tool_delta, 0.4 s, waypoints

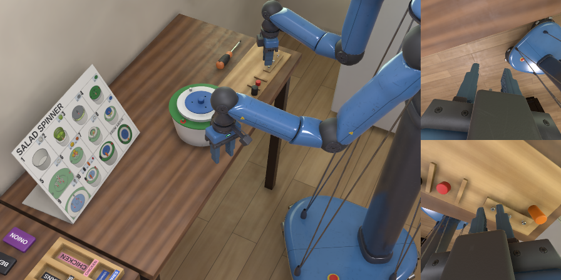R 223 1398 1689, 0 100 0, -14 0 99, 20. L 39 1281 1107, 0 100 0, 83 0 56, 41. Base. Camera 1458, 0 74 67, 100 0 0

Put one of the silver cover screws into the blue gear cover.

R500503528500500500500 L500500500 B500500500
